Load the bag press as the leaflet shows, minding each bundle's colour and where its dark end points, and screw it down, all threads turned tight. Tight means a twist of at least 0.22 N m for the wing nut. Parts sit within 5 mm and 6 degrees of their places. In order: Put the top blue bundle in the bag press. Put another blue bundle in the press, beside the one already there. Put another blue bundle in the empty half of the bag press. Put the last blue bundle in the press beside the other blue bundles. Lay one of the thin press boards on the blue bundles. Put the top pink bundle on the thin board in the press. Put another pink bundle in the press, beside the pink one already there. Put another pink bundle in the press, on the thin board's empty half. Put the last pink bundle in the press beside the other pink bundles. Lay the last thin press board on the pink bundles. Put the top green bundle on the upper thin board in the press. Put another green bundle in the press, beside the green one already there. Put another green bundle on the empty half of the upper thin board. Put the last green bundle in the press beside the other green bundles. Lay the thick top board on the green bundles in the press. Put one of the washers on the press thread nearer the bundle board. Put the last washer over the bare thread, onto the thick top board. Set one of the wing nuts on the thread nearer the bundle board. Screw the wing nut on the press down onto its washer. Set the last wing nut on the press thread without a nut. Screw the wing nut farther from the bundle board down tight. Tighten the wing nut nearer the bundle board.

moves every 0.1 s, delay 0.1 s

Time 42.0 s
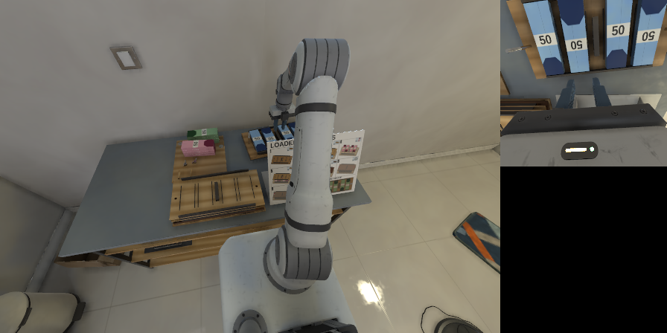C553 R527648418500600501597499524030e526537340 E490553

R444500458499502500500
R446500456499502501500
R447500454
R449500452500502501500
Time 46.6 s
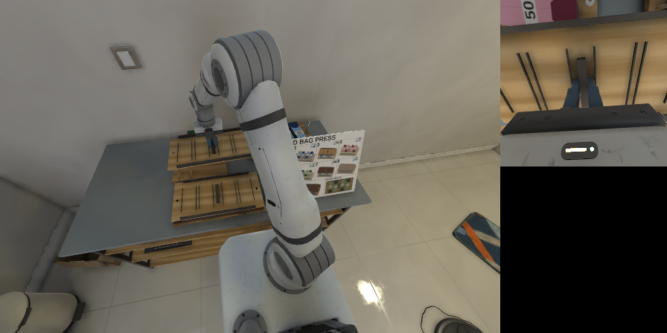C553 R457645397500600499598500521013e495536331 E490553

R547499545501498500500
R552499540
R556499535
R558499531500499500500
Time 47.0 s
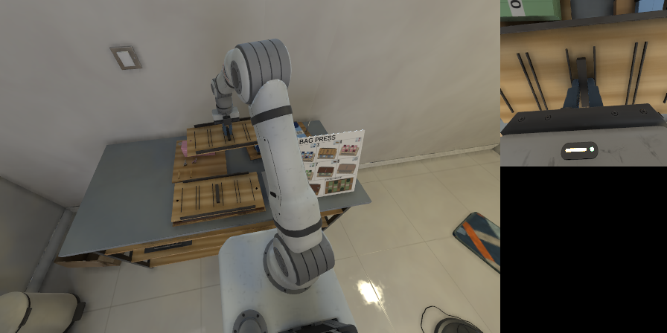C553 R473645412500600500597500523013e501539338 E490553

R560499528500498500500
R560499525
R561499524501499499500
R561499524501499499500
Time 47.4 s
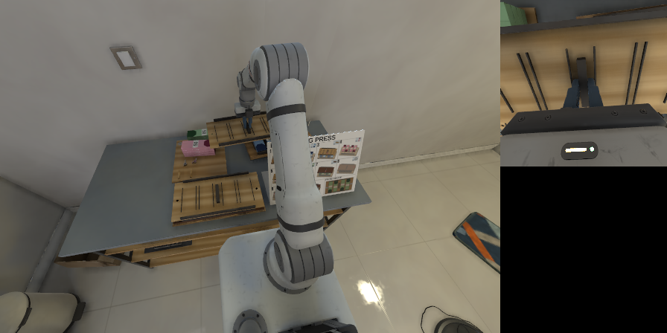C553 R499645425500600499597501525013e515543345 E490553

R561501524500498500500
R560503525
R559508523
R555513521501500499500
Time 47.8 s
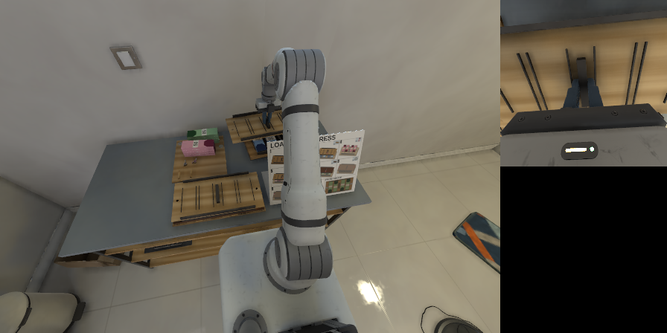C553 R524646435499600499596501527013e526549352 E490553

R540518515
R524519509
R509512504
hold
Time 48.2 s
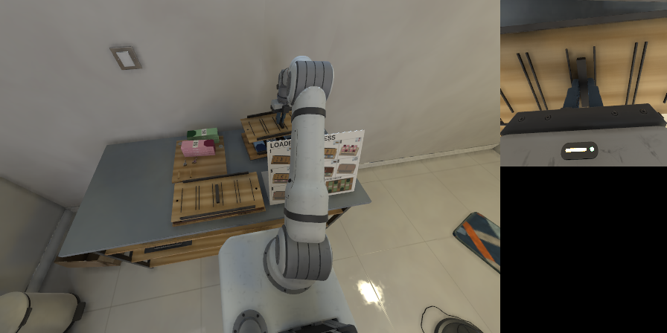C553 R538654440500600500596500527013e532556356 E490553

hold
hold
hold
hold
R500501499
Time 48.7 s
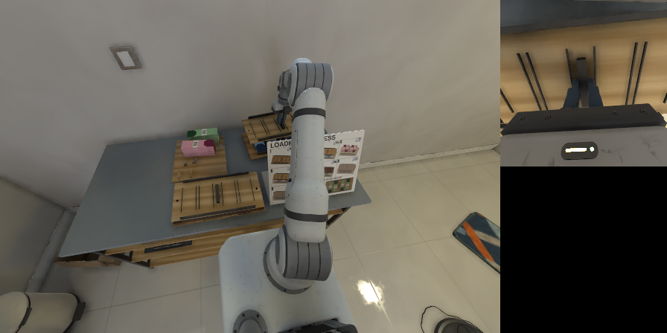C553 R538654440500600500596500527013e532556356 E490553

R500504499
R500506499
R500506500
R500504500
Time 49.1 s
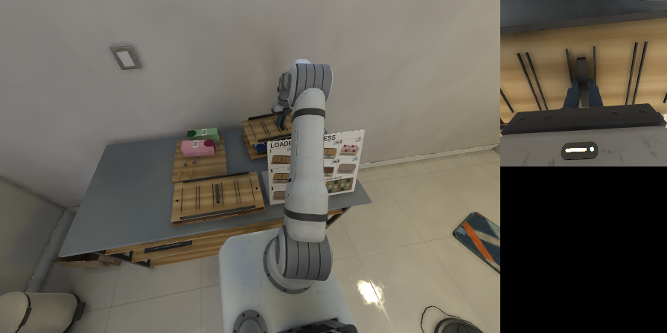C553 R538656440500600500596500527013e532557357 E490553

R500503500
hold
hold
hold
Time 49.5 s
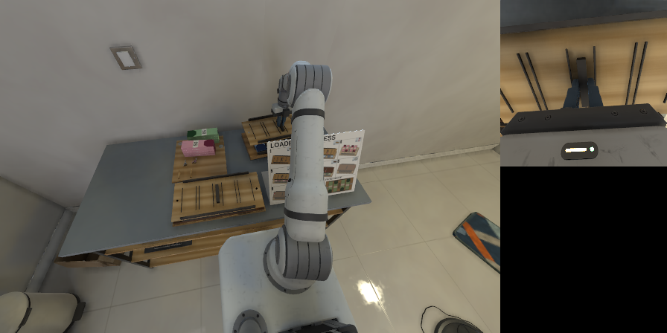C553 R538658440500600500596500527013e532557357 E490553

R500509499
R500519499
R500527499
R500526500
R500525499
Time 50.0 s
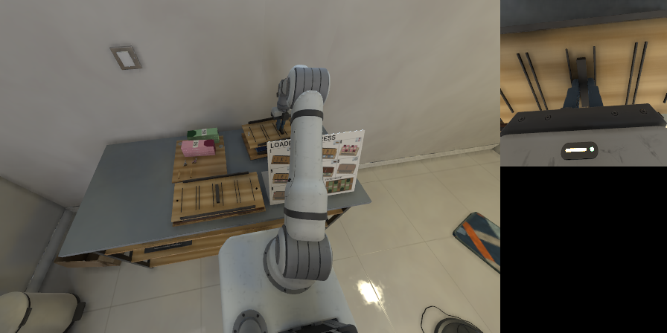C553 R538665440500600500596500527013e532561360 E490553

R500522500
R500515500
R500507500500500500512
R500501499
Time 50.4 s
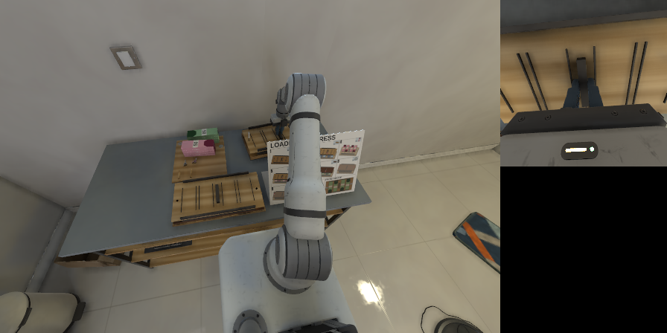C553 R538673440500600500596500527013e532565362 E490553

hold
hold
hold
hold
R500489500
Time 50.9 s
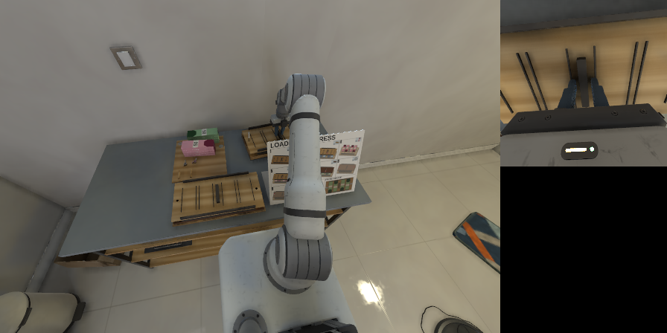C553 R538674440500600500596500527025e532565362 E490553

R498477499
R489464498
R477460495500501500500
R460465492500507500500
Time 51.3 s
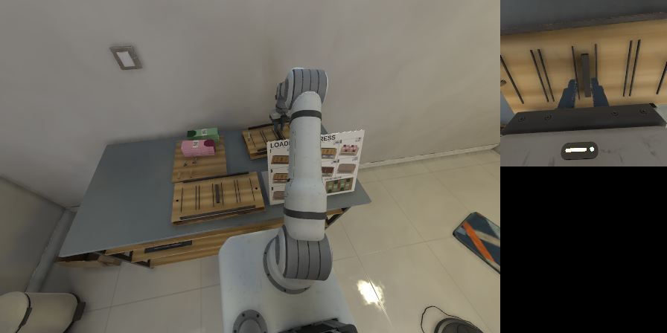C553 R534662439500600500596500527025e530558358 E490553

R446475488500515500540
R437485486499524500540
R435491486499530500540
R436496486500535501500
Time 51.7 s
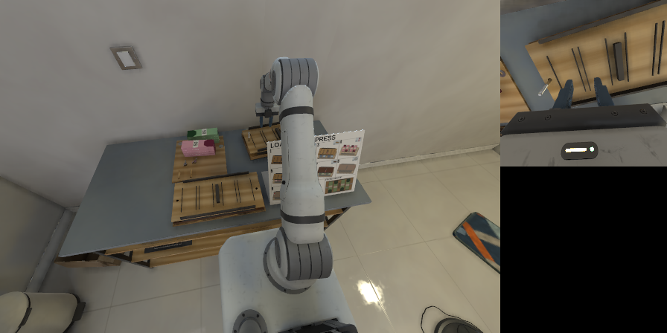C553 R511654435501600500600499498045e518552353 E490553

R436499486500538501500
R435500486500540501500
R435500486499541500500
R435500486500542500500
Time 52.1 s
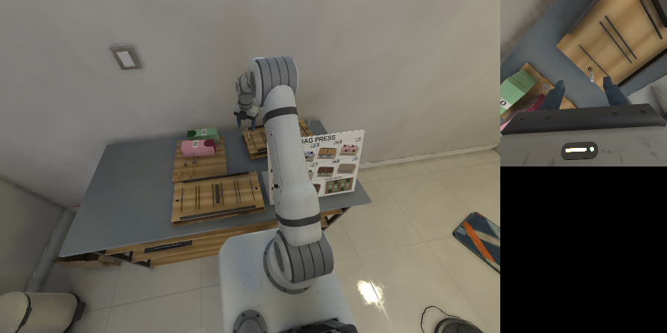C553 R485654429500600500585500447067e505551350 E490553

R436500486500542501500
R435500486500541501500
R435500486500539501500
R435503486500535500500
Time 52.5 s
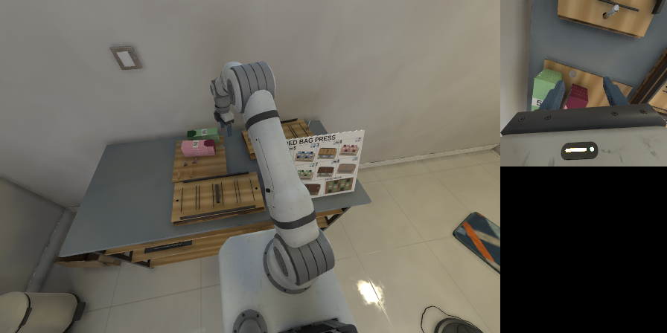C553 R459654424500600500543500410067e492554348 E490553

R436506486500531500500
R439512486500523501500
R444518487500515501500
R460522491500507501500
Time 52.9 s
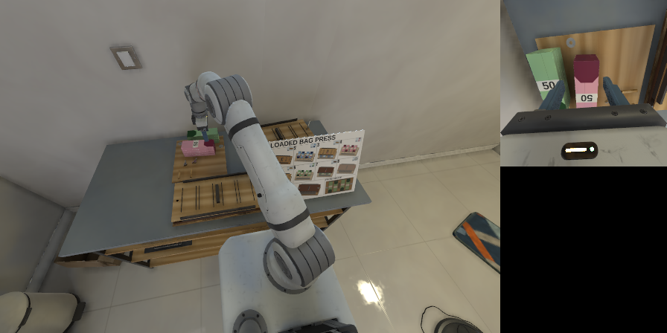C553 R435659419500600500510500401067e479562347 E490553

R477523495
R492515499
hold
hold
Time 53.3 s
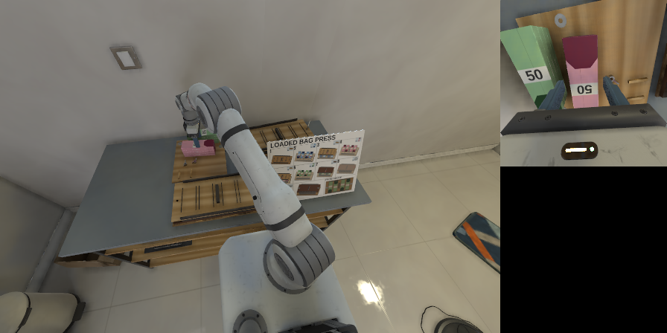C553 R429665418500600500508500400067e476567348 E490553

hold
hold
R501505500
R501510500500501500500
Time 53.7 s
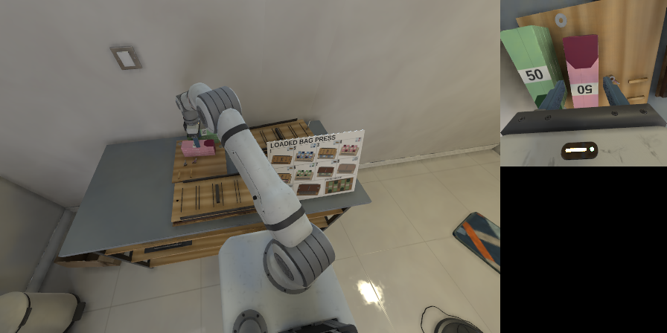C553 R429665418500600500509500400067e476567348 E490553

R501514499
R501512500500500500481
R501508500
R500504500
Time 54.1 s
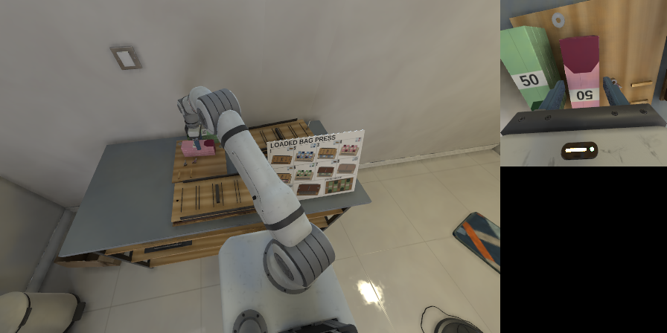C553 R429670418500600500508500400067e475570349 E490553

hold
hold
R500500500
hold
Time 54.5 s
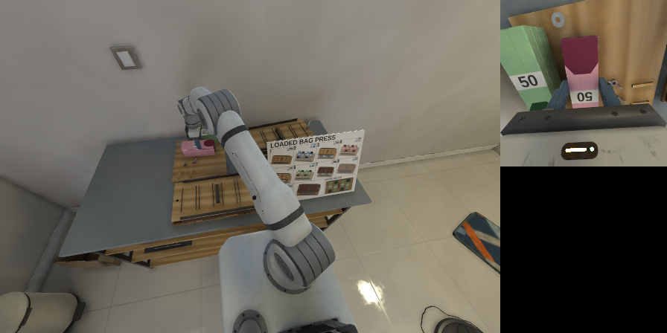C553 R429671418500600500508500400050e475570349 E490553

hold
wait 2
R500482500
R500465500
R500452500
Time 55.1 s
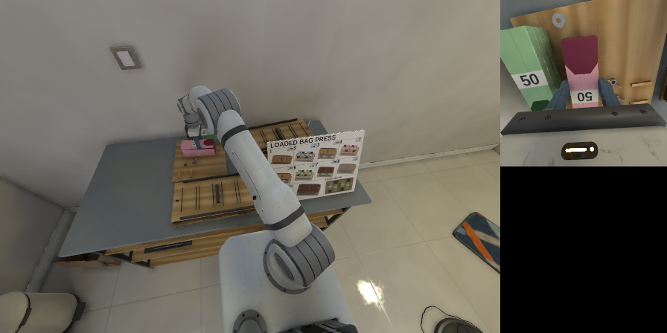C553 R429664418500600500508500400049e476567347 E490553

R503454499
R511457502500497500500
R523461505500492500500
R540474510500481500500
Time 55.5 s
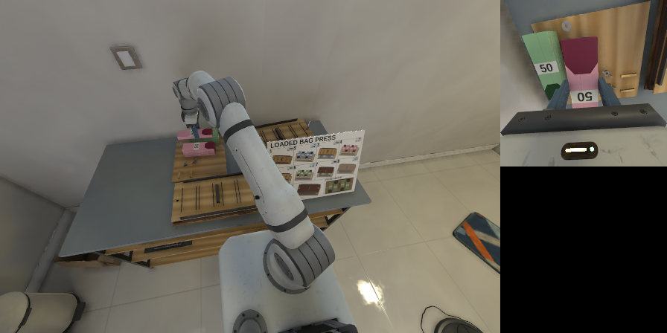C553 R432649418500600500511500401049e479560345 E490553

R553488512500470499500
R561497514500461499500
R562499514500456500500
R561499514500453500500
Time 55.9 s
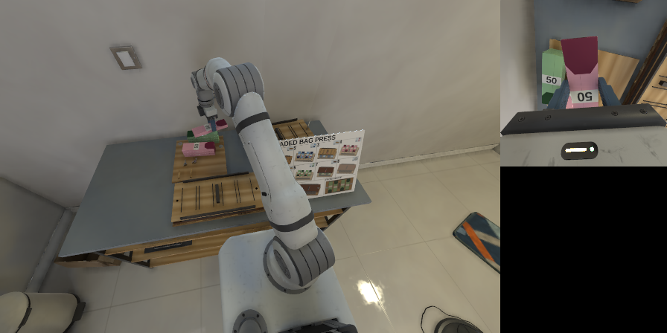C553 R456644424500600500558500419049e492551345 E490553

R561500514500451500500
R561500513500450500500
R561500513500451500500
R562499514501454499500
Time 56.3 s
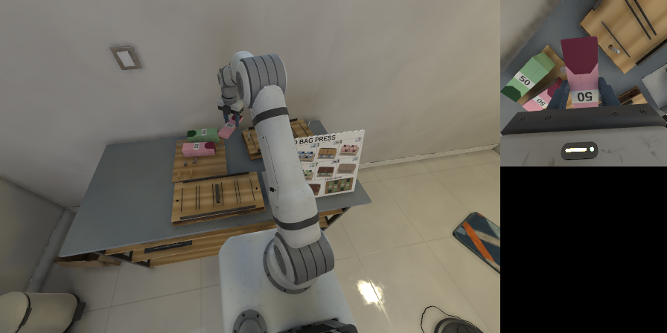C553 R480644429499600500596501473049e504548347 E490553

R561501514501457499500
R557510513500465499500
R549523511500474500500
R532539507500485500500
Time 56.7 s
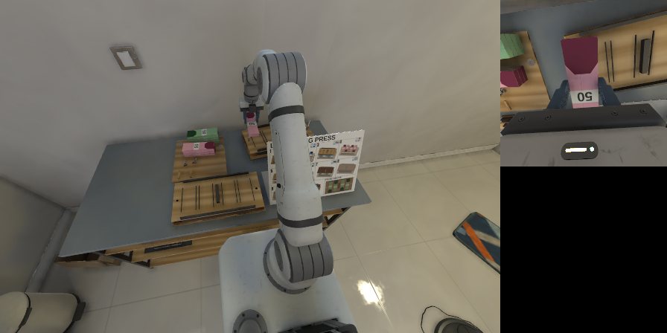C553 R503648434500600500598500522049e514549351 E490553

R515549503
R503545500500499499500
R500533500
R500516499
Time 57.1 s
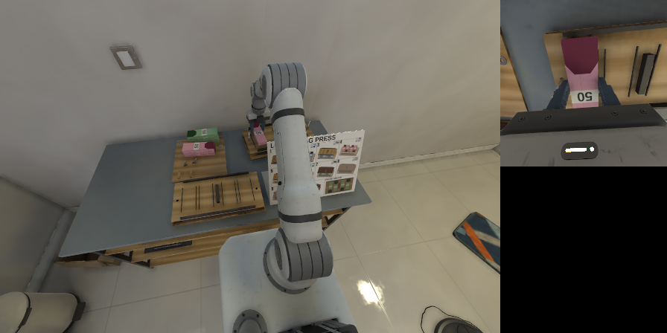C553 R507665434500600500596500528049e516557356 E490553

hold
hold
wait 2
R500504501
R500509501
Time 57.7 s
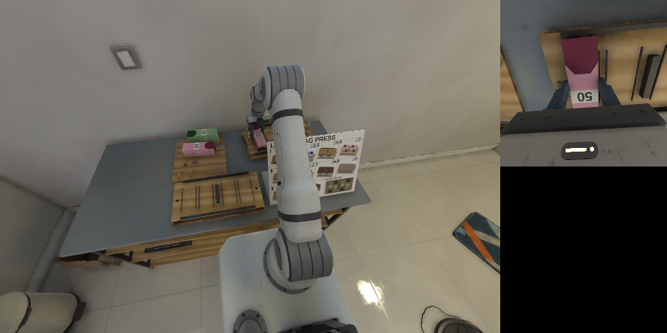C553 R507667434500600500596500527049e516557357 E490553

R501512500
R500510500
R500507500
R500505500500500500512
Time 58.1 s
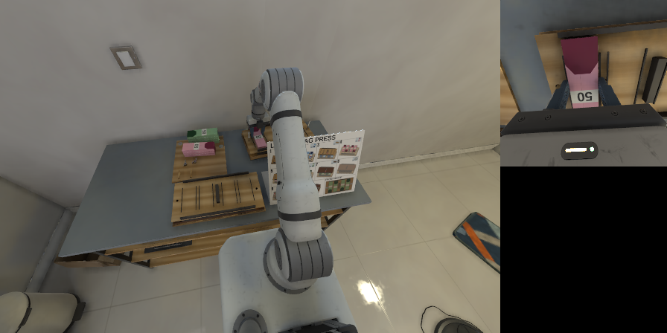C553 R507671435500600500596500527049e515560358 E490553

hold
hold
R500500500
hold
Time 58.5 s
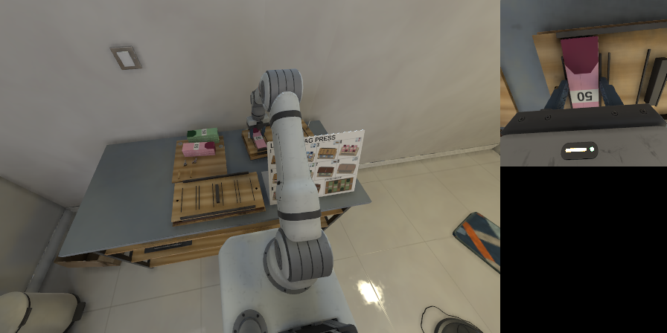C553 R507672435500600500596500527061e515561359 E490553

hold
hold
hold
R500485500
R500471500
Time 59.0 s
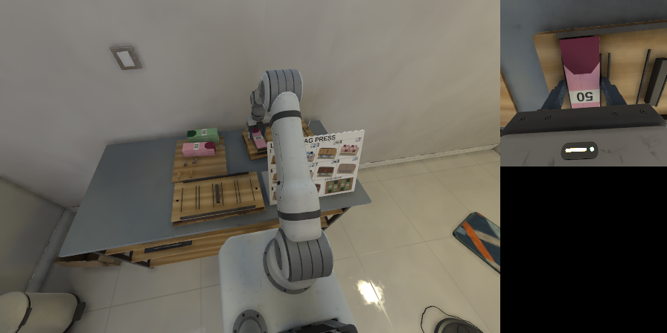C553 R507671435500600500596500527061e515560358 E490553

R500462499
R497464499
R484466496500496500500
R467470492500490500505
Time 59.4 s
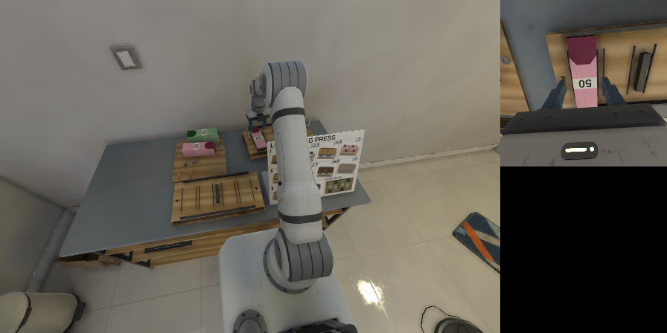C553 R506658435500600500596500527061e516554355 E490553

R449481488500481500500
R438493486500473500500
R433500486500466500500
R433500485500462500500
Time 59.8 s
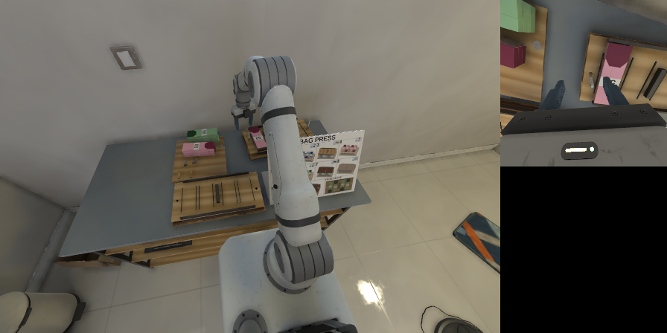C553 R482652429500600500580500559066e504551349 E490553

R433500485500460500500
R433500485500460500500
R433500485500460500500
R433500484500462500500
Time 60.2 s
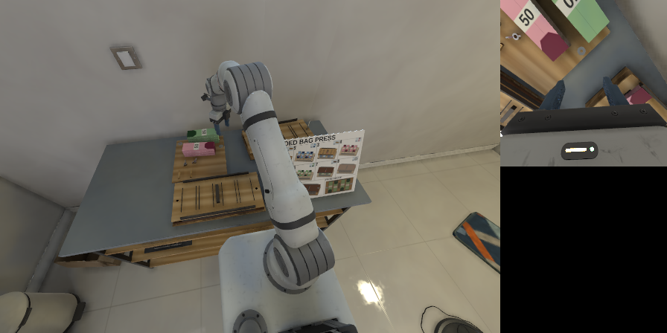C553 R455652424501600500537499593066e491554347 E490553

R434501484500465500500
R436506485500470501500
R449522489499479501500
R465539493500489501500
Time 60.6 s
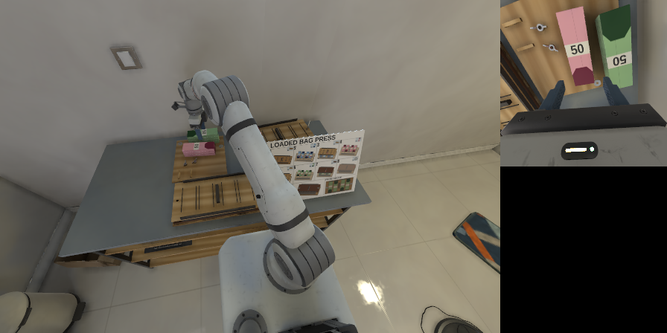C553 R430655419500600500496500600066e478562346 E490553

R483544496500496500500
R495535498
R500519499
hold
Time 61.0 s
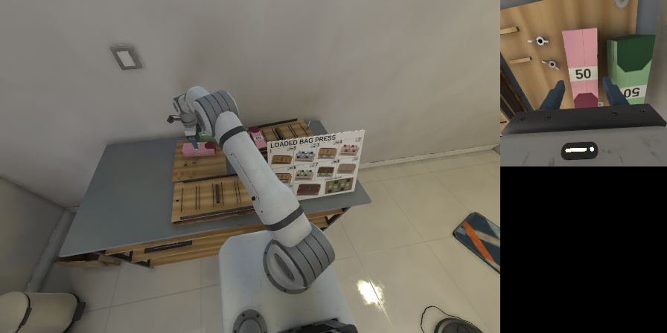C553 R426669417500600500492500600066e473571348 E490553

hold
hold
hold
R500505501
R500511500
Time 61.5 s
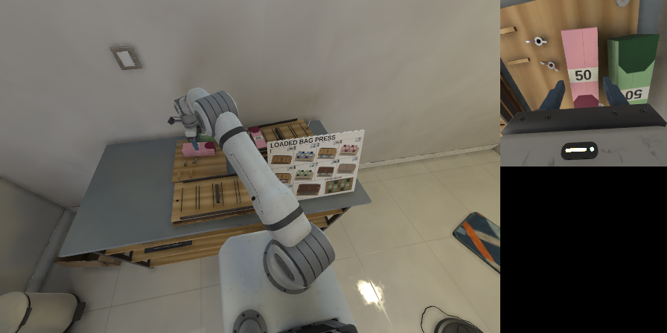C553 R426669417500600500492500600066e473571348 E490553

R500514500
R500512500500500500482
R500507500
R500504500
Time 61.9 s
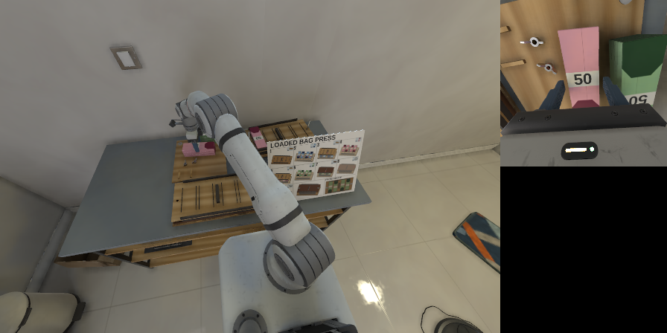C553 R426674418500600500492500600061e473574349 E490553

hold
hold
hold
hold
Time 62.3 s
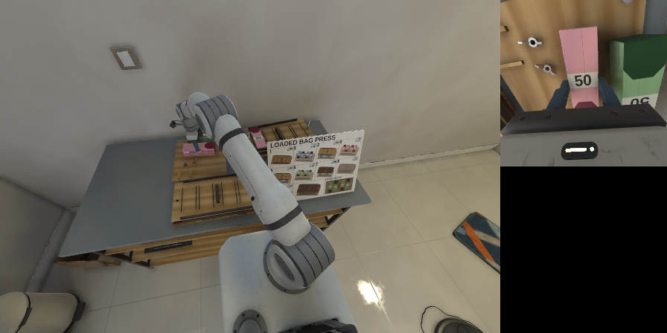C553 R426675418500600500492500600050e473574349 E490553

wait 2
R500490500
R501477500
R505460501
R512452502
R528454506500506500500
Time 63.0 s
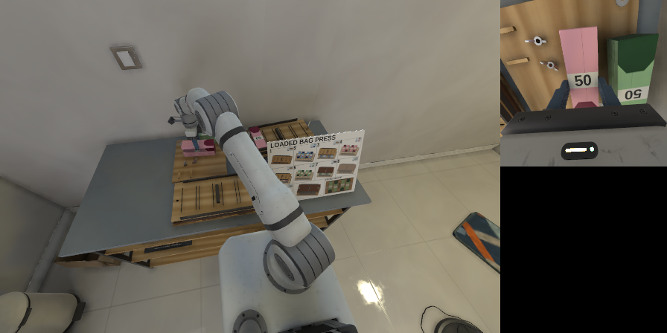C553 R427665418500600500492500600050e476566347 E490553

R545464509500512500500
R558479512500519500500
R562491513500524500500
R564498513499528500500
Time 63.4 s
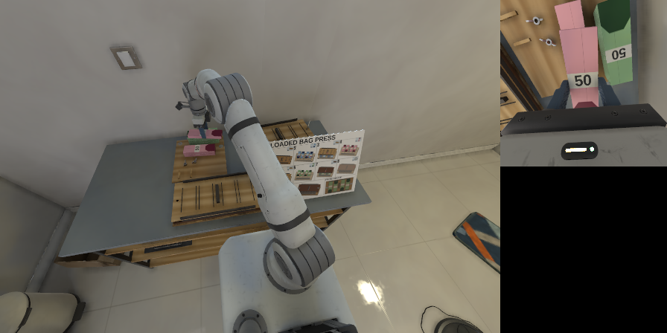C553 R442652421500600501507499600050e484557346 E490553

R565499514499529500500
R565499513500531500500
R564500513500532499500
R564500513500532499500
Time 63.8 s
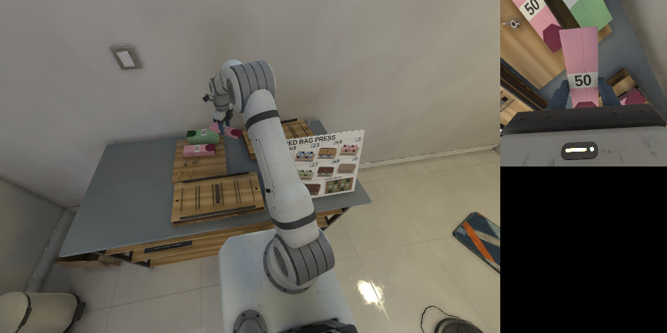C553 R471652426499600500550500586050e500551349 E490553

R564499514500532500500
R564499513500531500500
R564500512500529500500
R564502513500527499500
